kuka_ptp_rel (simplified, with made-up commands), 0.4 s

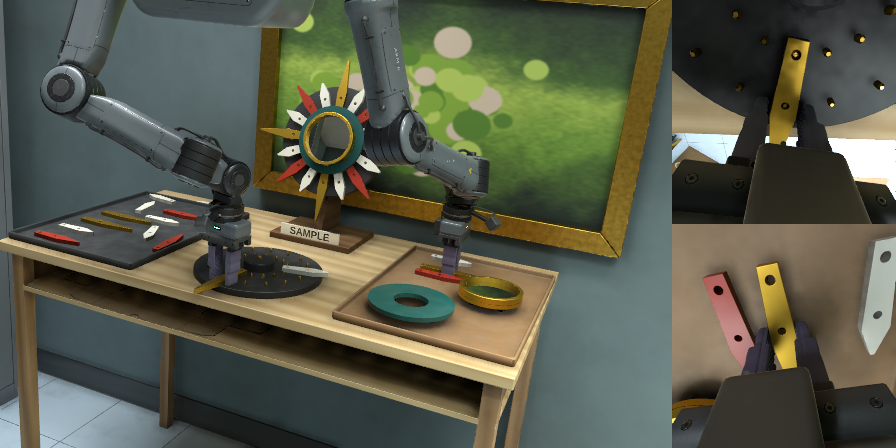R joints 0 13 14 72 -43 -71 -63, 385 -390 819, 0 0 -100, 100 0 0, 24. L joints -23 10 -76 91 56 -65 14, 12 -18 830, 0 0 -100, -13 -99 0, 31. Torso joints 638. Base. Camera -1137 -743 1358, 88 38 -28, 41 -91 9

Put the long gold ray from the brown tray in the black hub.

R: PTP_REL {A1 -0.60, A2 -2.17, A3 3.35, A4 3.61, A5 -1.72, A6 -3.63, A7 -0.90}
R: GRIP(16.4)
L: PTP_REL {A1 1.55, A2 0.73, A3 -3.25, A4 2.56, A5 5.51, A6 -2.44, A7 -2.70}
SET_torso({t1 -0.9})
